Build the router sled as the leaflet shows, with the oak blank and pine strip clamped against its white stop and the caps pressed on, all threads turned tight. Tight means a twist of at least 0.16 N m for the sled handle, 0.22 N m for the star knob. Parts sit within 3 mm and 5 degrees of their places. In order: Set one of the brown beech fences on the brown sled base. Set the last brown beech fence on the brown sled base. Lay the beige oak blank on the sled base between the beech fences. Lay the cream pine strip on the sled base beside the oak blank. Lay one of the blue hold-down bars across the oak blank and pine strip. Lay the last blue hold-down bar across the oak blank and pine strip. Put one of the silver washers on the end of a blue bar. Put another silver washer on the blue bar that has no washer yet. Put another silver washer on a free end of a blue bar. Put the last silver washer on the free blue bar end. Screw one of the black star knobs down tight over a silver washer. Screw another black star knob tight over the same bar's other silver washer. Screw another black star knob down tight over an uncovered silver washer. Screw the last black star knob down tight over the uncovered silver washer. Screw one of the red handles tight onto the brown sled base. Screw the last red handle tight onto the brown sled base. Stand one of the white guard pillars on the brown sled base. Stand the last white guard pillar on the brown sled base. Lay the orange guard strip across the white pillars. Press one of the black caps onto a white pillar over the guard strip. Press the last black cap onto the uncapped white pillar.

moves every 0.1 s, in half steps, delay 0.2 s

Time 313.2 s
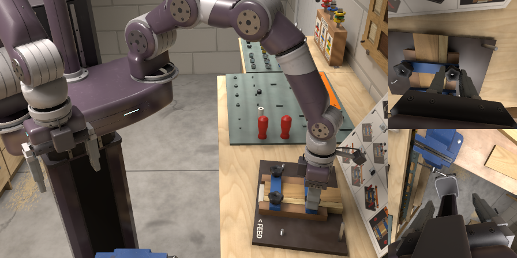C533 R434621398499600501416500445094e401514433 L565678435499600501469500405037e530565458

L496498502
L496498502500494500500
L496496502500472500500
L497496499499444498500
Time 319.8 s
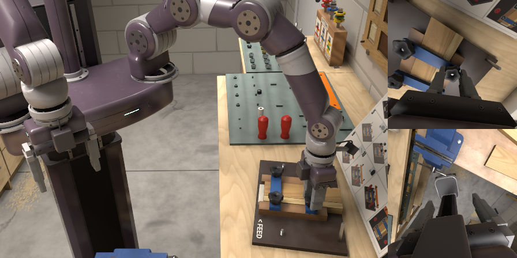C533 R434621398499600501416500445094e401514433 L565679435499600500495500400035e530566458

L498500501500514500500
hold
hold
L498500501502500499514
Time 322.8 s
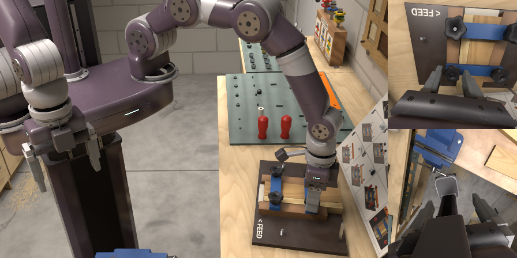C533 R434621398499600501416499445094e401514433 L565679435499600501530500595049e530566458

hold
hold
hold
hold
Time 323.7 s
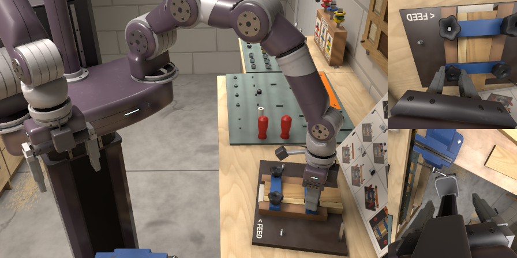C533 R434621398499600501416500445094e401514433 L565679435499600501556500583035e530566458

L496502502500606500500
L496504502500608500500
L498504501501608502500
L498504501501608502500
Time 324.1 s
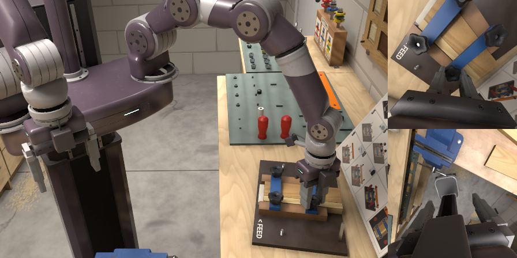C533 R434621398499600501416500445094e401514433 L565679435500600501598500520035e530566458

L499504503501608502500
L499504503501608502500
L499504503501604502500
L499504503501590502500
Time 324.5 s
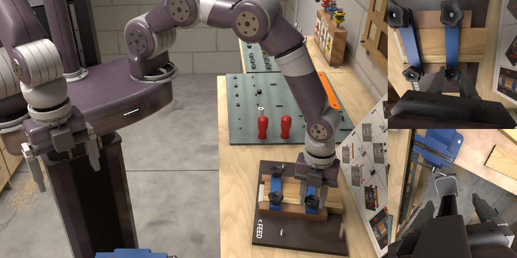C533 R434621398499600501416500445094e401514433 L565679435500600500583500444035e530566458

L499502503501570502500
L498502501501540502500
hold
L498502501
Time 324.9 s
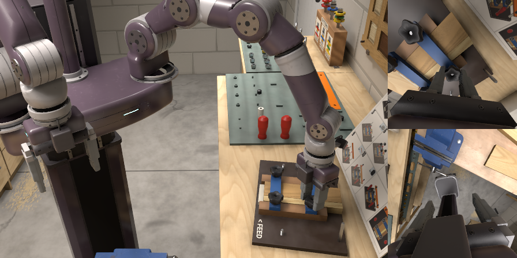C533 R434621398499600501416500445094e401514433 L565679435499600500539500408035e530566458

hold
L498502501500508500517
hold
hold
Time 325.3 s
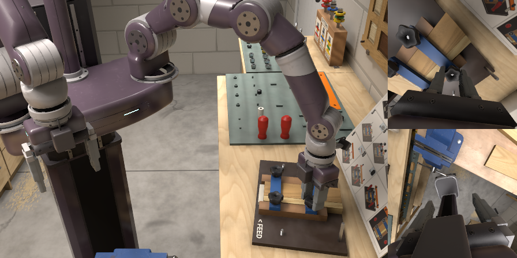C533 R434621398499600501416500445094e401514433 L565679435499600500537501407051e530566458

hold
L496498502
hold
hold
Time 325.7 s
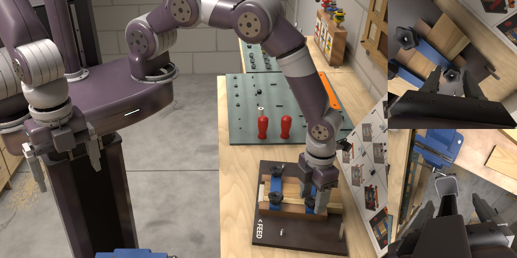C533 R434621398499600501416499446094e401514433 L565680435499600500535501406052e530566458

hold
L498488501
L498478501
L498464508500496500500
L498454517500488500500
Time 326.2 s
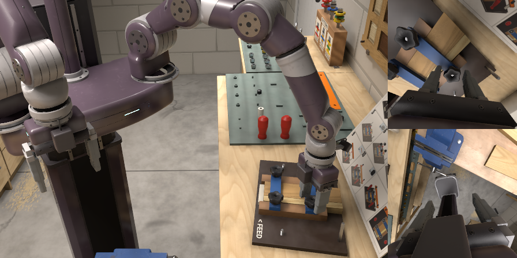C533 R435621398499600501416499445094e401514433 L565678435499600500535501406052e530565458

L498454538500472500500
L499460557500456500500
L501468577500440500500
L501476589500432500500
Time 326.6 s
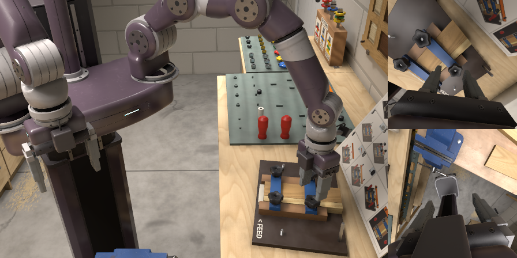C533 R434621398499600501416500445094e401514433 L565670441499600500549500413052e528556464

L499482594502428499500
L499484594502426499500
L499486594500426500500
L501486593500428500500
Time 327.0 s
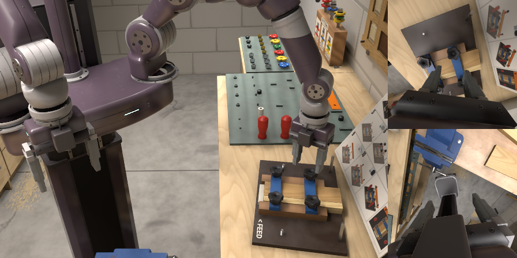C533 R435621398499600501416500446094e401514433 L565665460500600500585500448052e529549476

L502488595501426502500
L500492596503428501500
L498494597503428501500
L499496594500428500500
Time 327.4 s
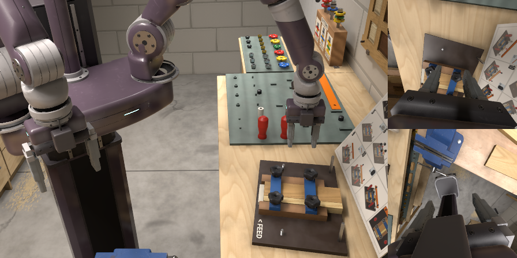C533 R435621398499600501416500446094e401514433 L566662480500600499600500501052e529546488

L500498596500426500500
L500500596502426499500
L502500595502426499500
L501502593502428499500
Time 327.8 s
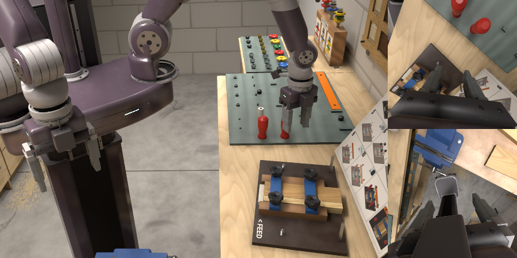C533 R435621398499600501416500445094e401514433 L566662500500600499585501553052e529545501

L500504587503434501500
L499506578501440502500
L501504556500456500500
L499504535502472499500
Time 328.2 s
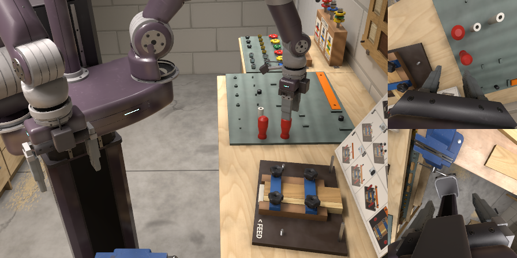C533 R434621399499600501416500445094e401514433 L567663519500600500547500588052e529547512

L500500516
hold
L497498499500500500500
hold
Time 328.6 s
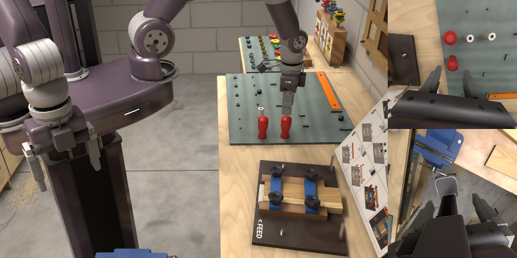C533 R434621399499600501416499446094e401514433 L567664526500600500530500595052e529548515

hold
hold
hold
hold
hold
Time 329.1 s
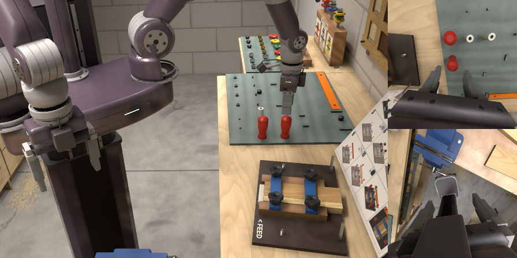C533 R434621398499600501416499445094e401514433 L567664526500600500530500595052e529548515

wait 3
L497508499
L497520499
L497536499
L500546500
L500542500500500500500
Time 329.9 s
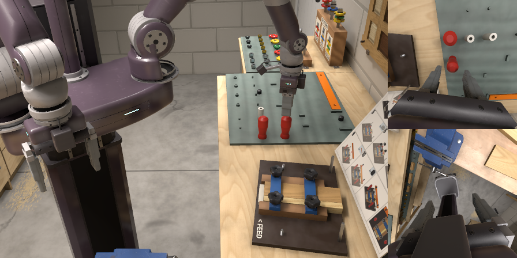C533 R434621398499600501416500445094e401514433 L567667526500600500530500595052e531552516

L497534499
L497522499
L497510499
hold
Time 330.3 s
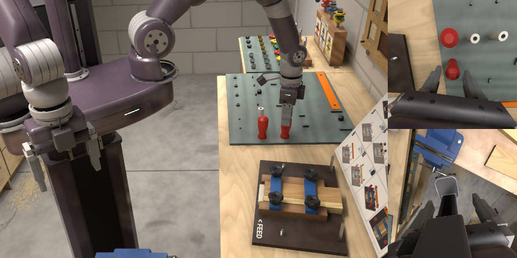C533 R435621399499600501416499445094e401514433 L567677526499600500530501595052e534558516

hold
L498498501500500500460
L498498501500500500460
L500498500500500500460
hold
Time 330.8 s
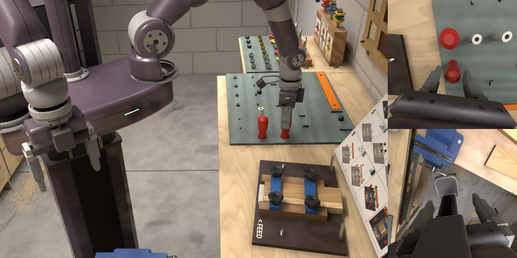C533 R434621398499600501416499446094e401514433 L567677526499600500530500595052e534559517

L497498499500500500460
L497498499500500500490
L497498499500500500490
L497498499500500500490
hold
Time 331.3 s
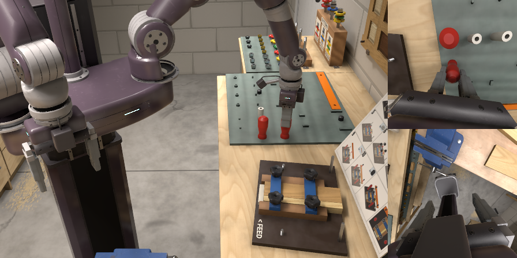C533 R434621398499600501416499445094e401514433 L567677526499600500530501595031e534559517

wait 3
L497490499
L497478499
L497462495500496500500
L494450485500490500500
L489450463500478500500
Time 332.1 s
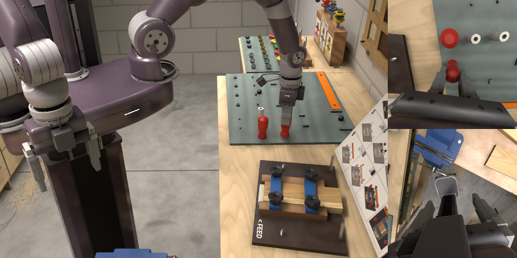C533 R435621399499600501416499445094e401514433 L567673526499600500529500596031e533555516

L486456441500462500500
L482464417498448501500
L477472401497438499500
L475478393497432499500
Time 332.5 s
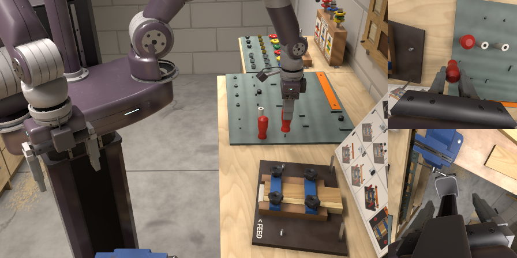C533 R434621399499600501416499446094e401514433 L564664513499600500502500600031e529546507

L474478391497430499500
L474478391497430499500
L474478391496430502500
L474482391496430502500
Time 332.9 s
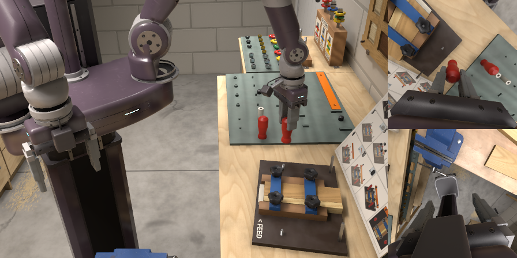C533 R435621398499600501416499445094e401514433 L559659490501600500452500588031e525540493

L476486390497430499500
L475490388497428499500
L473494389498428501500
L473498389498428501500
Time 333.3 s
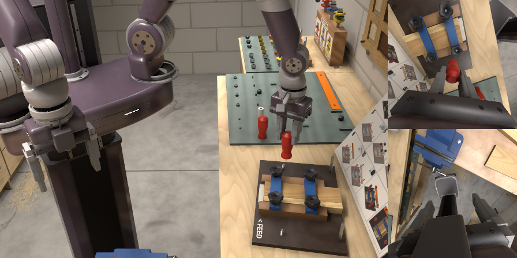C533 R435621398499600501416499445094e401514433 L554656467500600500414500551031e521538478

L473498389497430499500
L473500389497430499500
L474504391498430501500
L476518397498434501500
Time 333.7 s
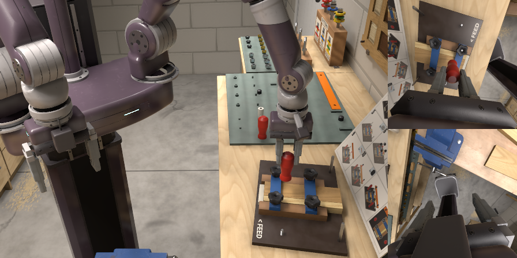C533 R435621398499600501416499445094e401514433 L549656443500600501400500501031e517541464

L478534410498442501500
L482546430497454499500
L487552452497468499500
L495542473497482499500
